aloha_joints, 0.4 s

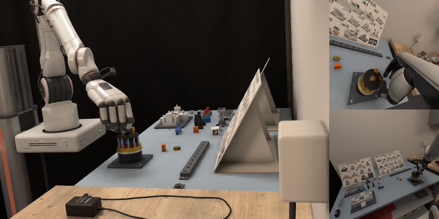R joints 44 -4 134 32 15 -48, 451 -305 113, 5 -2 -100, 84 -54 5, 4, tips 25 48 154, 25 85 156, 9 62 105, -14 58 94, -30 56 84. Torso joints 506. Base. Camera 937 -1484 424, -26 95 -19, 96 25 -9
[0.765, -0.065, 2.338, 0.566, 0.259, -0.829, 0.03, 0.025, 0.048, 0.154, 0.025, 0.085, 0.156, 0.009, 0.062, 0.105, -0.014, 0.058, 0.094, -0.030, 0.056, 0.084, 0.506, 0.000, 0.000, 0.000]

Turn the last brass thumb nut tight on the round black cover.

[0.693, -0.091, 2.366, 0.397, 0.219, -0.590, 0.03, 0.026, 0.049, 0.155, 0.025, 0.085, 0.157, 0.008, 0.062, 0.105, -0.014, 0.058, 0.093, -0.029, 0.056, 0.084, 0.506, 0.000, 0.000, -0.001]
